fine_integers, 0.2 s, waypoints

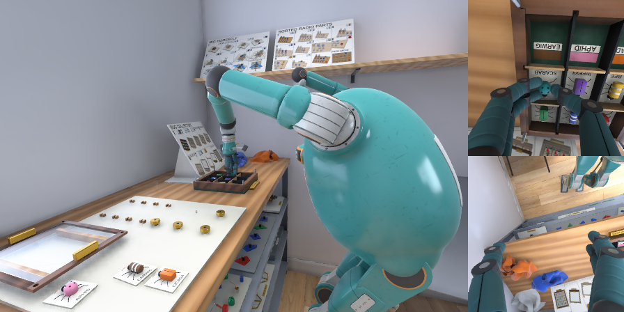R 291 -358 245, 0 0 -100, 0 100 0, 126, tips 0 -75 146, 12 74 147, -12 74 147. L 503 -46 38, 0 -6 -100, -20 98 -6, 12, tips 0 15 145, 12 -14 146, -12 -14 146. Base. Camera -43 822 299, 51 -84 -17, -86 -52 -3
29095,-35844,24515,33,31414,21,12610,0,-7489,14558,1151,7363,14674,-1151,7363,14674,50345,-4576,3779,3164,-31163,892,1180,0,1523,14520,1151,-1375,14600,-1151,-1357,14590,0,0,0

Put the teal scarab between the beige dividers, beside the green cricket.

29109,-35832,24538,39,31411,20,12610,0,-7487,14559,1151,7360,14675,-1152,7360,14675,50345,-4575,4279,3172,-31166,890,1679,0,1823,14520,1151,-1675,14600,-1152,-1657,14590,-9,4,0
